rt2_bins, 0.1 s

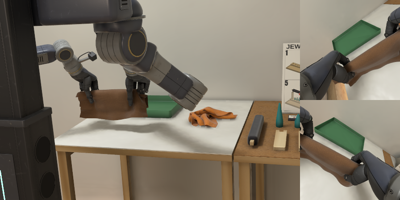R 553 -32 898, -3 13 -99, 100 -3 -4, 16, tips 15 24 125, 24 56 125, 4 55 127, -10 41 57, -22 41 52. L 559 139 898, -4 -13 -99, -100 4 4, 0, tips 16 -35 124, 24 -52 126, 6 -48 123, -10 -43 55, -22 -42 51. Base. Camera -906 -639 1281, 91 34 -24, 33 -94 -7

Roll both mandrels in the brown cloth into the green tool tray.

0 128 128 128 128 128 128 251 128 128 128 128 128 128 128 128 128 128 128 128 128 128 128 128 128 128 128 128 128 255 128 128 128 128 128 128 128 128 128 128 128 128 128 128 128 131 127 128
